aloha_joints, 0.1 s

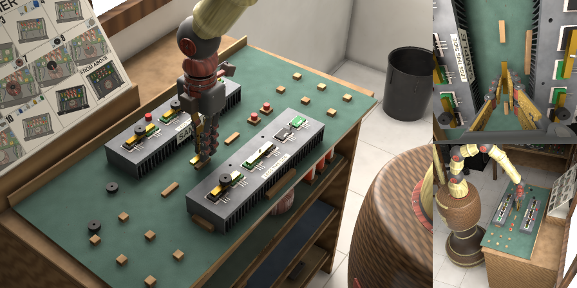R joints 47 14 39 92 0 34 -80, 397 -385 60, 0 0 -100, -55 83 0, 11. Torso joints 213. Base. Camera 616 502 890, -20 -72 -67, -96 28 -2
[0.813, 0.252, 0.688, 1.606, 0.003, 0.589, -1.399, 0.09, 0.213, 0.000, 0.000, 0.000]

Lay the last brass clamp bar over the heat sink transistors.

[0.857, 0.163, 0.677, 1.675, 0.004, 0.623, -1.443, 0.00, 0.213, 0.000, 0.000, 0.000]
